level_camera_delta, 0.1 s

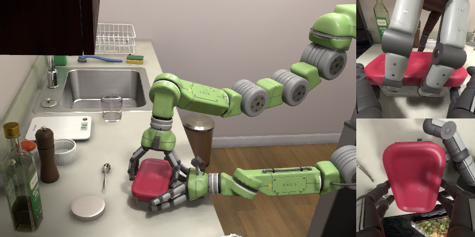R -27 614 784, -8 97 -23, 99 5 -14, 95, tips 18 -56 147, 18 54 147, -18 54 147, -18 -57 147. L -17 640 789, -98 17 13, 14 0 99, 126, tips 18 101 127, 18 -103 128, -18 -81 143, -18 81 144. Camera 680, 3 47 88, 100 -7 0

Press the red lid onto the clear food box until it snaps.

R500493500500500500502t500499500i500502500m500502500r500499500 L500501500t500501500i500500500m500518507r500486506
